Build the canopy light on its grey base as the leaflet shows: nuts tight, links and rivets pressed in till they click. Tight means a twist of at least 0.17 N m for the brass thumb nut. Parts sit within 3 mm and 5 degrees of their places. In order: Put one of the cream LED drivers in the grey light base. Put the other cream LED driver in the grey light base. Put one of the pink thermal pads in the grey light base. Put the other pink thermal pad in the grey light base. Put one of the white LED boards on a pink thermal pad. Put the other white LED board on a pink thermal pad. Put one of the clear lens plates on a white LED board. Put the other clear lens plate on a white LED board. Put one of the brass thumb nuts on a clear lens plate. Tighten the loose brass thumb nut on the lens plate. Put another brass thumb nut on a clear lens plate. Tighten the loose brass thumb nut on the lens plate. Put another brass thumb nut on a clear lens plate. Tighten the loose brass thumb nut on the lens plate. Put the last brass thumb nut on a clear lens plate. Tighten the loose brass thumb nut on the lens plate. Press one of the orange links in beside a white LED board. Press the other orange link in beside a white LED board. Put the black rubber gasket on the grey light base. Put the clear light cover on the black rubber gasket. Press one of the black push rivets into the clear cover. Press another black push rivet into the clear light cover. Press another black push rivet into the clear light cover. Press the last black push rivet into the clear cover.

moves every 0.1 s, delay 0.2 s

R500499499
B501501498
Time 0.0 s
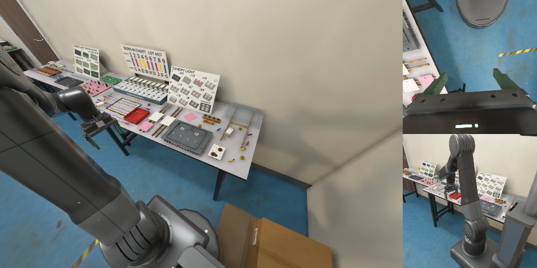C549 R391627353500600500444500417110e428513288 E444548

B505502493
B510505486
B515507478
B520509471
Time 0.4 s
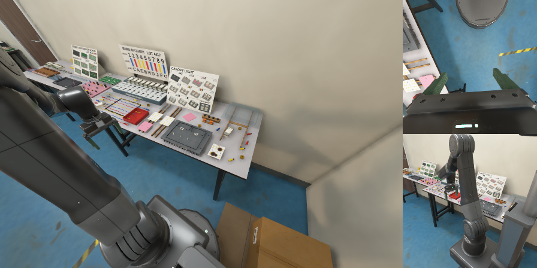C549 R390626353500600500444500417110e428513288 E444548

R500500500 B524511465
B529513459
R500500499 B533515453
B537517447
